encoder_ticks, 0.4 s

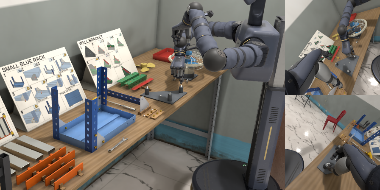R joints 79 45 -91 120 92 -47 -4, 388 -27 878, -16 9 -98, 22 97 5, 7, tips 15 31 124, 15 63 125, 6 43 74, -10 40 66, -21 39 59. L joints 96 52 -59 121 104 -82 14, 410 121 1123, 0 0 -100, -50 87 0, 93, tips 15 9 124, 22 -103 125, 5 -94 126, -10 -40 66, -22 -39 60. Torso joints 634. Base. Camera 464 2002 1638, 6 -92 -39, -99 -9 5
2943,2558,1014,3410,3089,1516,1997,7,15,31,124,15,63,125,6,43,74,-10,40,66,-21,39,59,3138,2643,1375,3421,3231,1116,2203,93,15,9,124,22,-103,125,5,-94,126,-10,-40,66,-22,-39,60,634,0,0,2048

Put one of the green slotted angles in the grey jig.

2946,2562,1018,3410,3097,1512,1992,7,15,31,124,15,63,125,6,43,75,-10,40,65,-21,39,59,3135,2638,1372,3418,3225,1119,2203,90,15,1,124,23,-96,125,6,-92,125,-10,-40,66,-22,-39,60,634,0,0,2048
